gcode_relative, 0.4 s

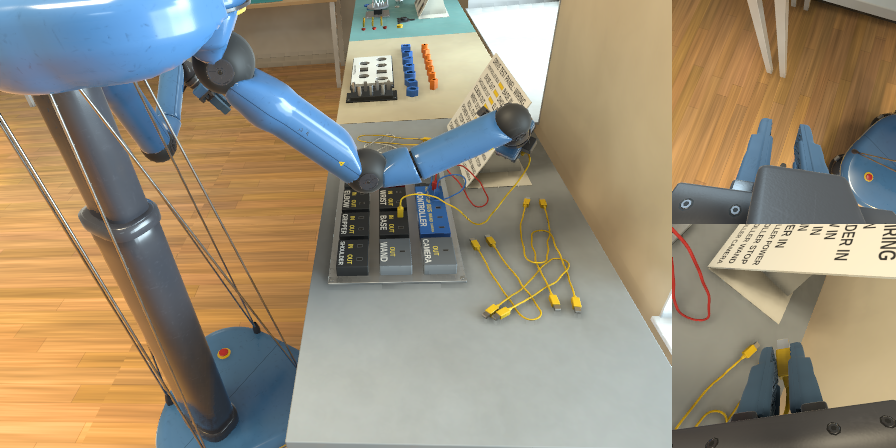R 586 -640 203, 73 9 -67, 67 -21 71, 15. L 528 336 180, 41 -38 -83, -77 -63 -10, 25. Base. Camera -520 -898 807, 63 49 -60, 55 -83 -9

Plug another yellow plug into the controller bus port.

T1 G91 G1 X-27.7 Y34.8 Z-12.8 A-18.4 B2.9 C22.1 S0.0
